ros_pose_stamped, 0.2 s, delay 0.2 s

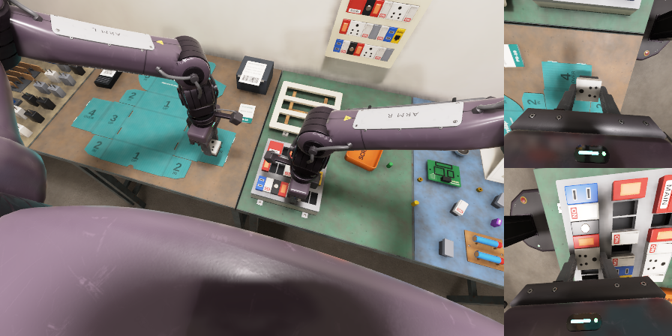R 402 -21 58, 0 0 -100, 100 2 0, 44. L 449 252 110, 0 0 -100, -100 0 0, 44. Base. Camera 116 20 711, 44 14 -89, 30 -95 0
right_pose: {position: {x: 0.4024, y: -0.0207, z: 0.0585}, orientation: {x: -0.701, y: -0.713, z: 0.001, w: 0.001}}
right_gripper: {position: 0.0436}
left_pose: {position: {x: 0.4487, y: 0.2519, z: 0.1105}, orientation: {x: 0.708, y: -0.706, z: -0.001, w: 0.002}}
left_gripper: {position: 0.0436}
base: {forward: 0.0000, left: 0.0000, turn_left: 0.000}

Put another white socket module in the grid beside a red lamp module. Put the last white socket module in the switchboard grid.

right_pose: {position: {x: 0.4012, y: -0.0206, z: 0.0450}, orientation: {x: -0.701, y: -0.713, z: 0.001, w: 0.001}}
right_gripper: {position: 0.0341}
left_pose: {position: {x: 0.4492, y: 0.2519, z: 0.1102}, orientation: {x: 0.708, y: -0.706, z: -0.001, w: 0.001}}
left_gripper: {position: 0.0340}
base: {forward: 0.0000, left: 0.0001, turn_left: 0.000}
